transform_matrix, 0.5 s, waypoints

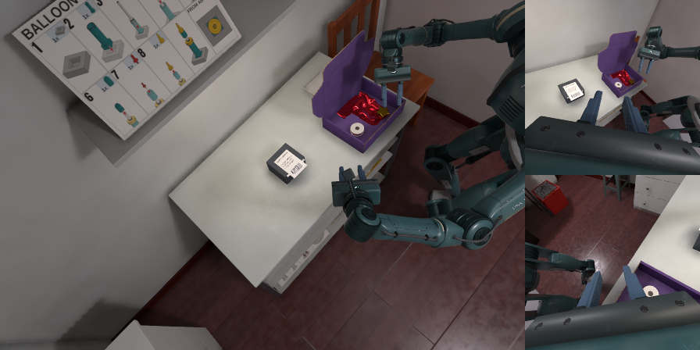R 428 -60 237, -8 66 -74, 99 13 1, 38. L 567 306 421, 11 -86 -50, -99 -13 -1, 37. Base. Camera 589 705 1247, 24 -40 -88, -97 -14 -20
right matrix: -0.104 0.991 -0.085 0.428 0.737 0.134 0.663 -0.060 0.668 0.006 -0.744 0.237; gripper: 0.038
left matrix: 0.059 -0.992 0.113 0.567 -0.497 -0.127 -0.859 0.306 0.866 -0.005 -0.500 0.421; gripper: 0.037
base: 0.000 0.000 0.000

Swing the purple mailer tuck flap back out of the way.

right matrix: -0.104 0.991 -0.086 0.429 0.738 0.134 0.662 -0.059 0.667 0.005 -0.745 0.237
left matrix: 0.060 -0.992 0.114 0.567 -0.497 -0.128 -0.858 0.306 0.866 -0.005 -0.500 0.421
base: 0.015 0.070 -0.296
